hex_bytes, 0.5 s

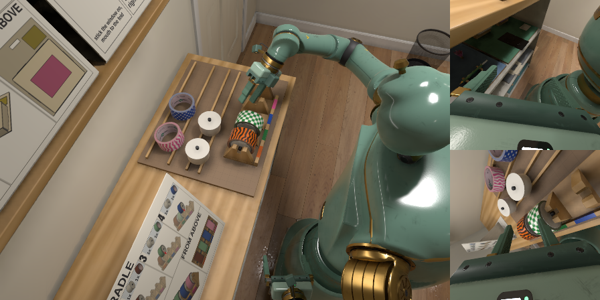R 64 792 658, -50 79 -36, 61 61 50, 52. L 172 1027 206, -4 47 88, 100 4 2, 110. Camera 1823, -1 86 51, 100 1 0

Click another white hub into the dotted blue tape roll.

8F37629417A68E835FA25800800800800800800000
